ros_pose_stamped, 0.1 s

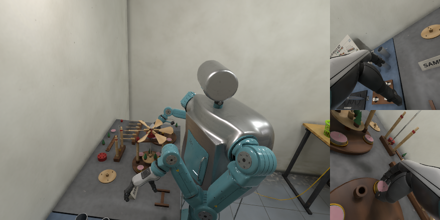R 204 -457 38, 0 0 -100, 100 8 0, 31, tips 15 22 124, 21 68 126, 4 69 125. L 403 73 156, 0 0 -100, -100 0 0, 96, tips 15 12 123, 21 -106 124, 4 -106 125. Base. Camera 504 548 784, -31 -84 -44, -95 31 7
right_pose: {position: {x: 0.2042, y: -0.4570, z: 0.0383}, orientation: {x: 0.677, y: 0.736, z: 0.000, w: 0.001}}
right_gripper: {position: 0.0312}
right_thumb: {thumb_x: 0.0149, thumb_y: 0.0222, thumb_z: 0.1244}
right_index: {index_x: 0.0215, index_y: 0.0679, index_z: 0.1260}
right_middle: {middle_x: 0.0039, middle_y: 0.0690, middle_z: 0.1251}
left_pose: {position: {x: 0.4033, y: 0.0735, z: 0.1556}, orientation: {x: -0.707, y: 0.707, z: 0.000, w: 0.000}}
left_gripper: {position: 0.0960}
left_thumb: {thumb_x: 0.0152, thumb_y: 0.0120, thumb_z: 0.1231}
left_index: {index_x: 0.0212, index_y: -0.1056, index_z: 0.1242}
left_middle: {middle_x: 0.0041, middle_y: -0.1062, middle_z: 0.1253}
base: {forward: 0.0000, left: 0.0000, turn_left: 0.000}

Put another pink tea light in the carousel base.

right_pose: {position: {x: 0.2035, y: -0.4571, z: 0.0371}, orientation: {x: 0.677, y: 0.736, z: -0.001, w: -0.001}}
right_gripper: {position: 0.0171}
right_thumb: {thumb_x: 0.0149, thumb_y: 0.0252, thumb_z: 0.1244}
right_index: {index_x: 0.0215, index_y: 0.0659, index_z: 0.1260}
right_middle: {middle_x: 0.0039, middle_y: 0.0680, middle_z: 0.1251}
left_pose: {position: {x: 0.4033, y: 0.0733, z: 0.1556}, orientation: {x: -0.707, y: 0.707, z: 0.000, w: 0.000}}
base: {forward: -0.0001, left: 0.0000, turn_left: 0.000}
